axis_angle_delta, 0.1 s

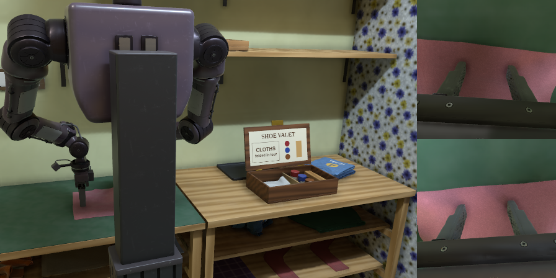R 476 -80 17, 0 -1 -100, -100 4 0, 60. L 483 98 18, 0 0 -100, 100 -4 0, 60. Base. Camera -972 206 662, 89 -38 -27, -38 -92 4

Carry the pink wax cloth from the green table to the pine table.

right position: 0.0 0.0 -0.7; rotation: 0.71 -0.68 -0.19 0.1
left position: 0.1 0.1 -0.8; rotation: -0.48 -0.79 0.38 0.1
base: 0.0 0.0 0.0
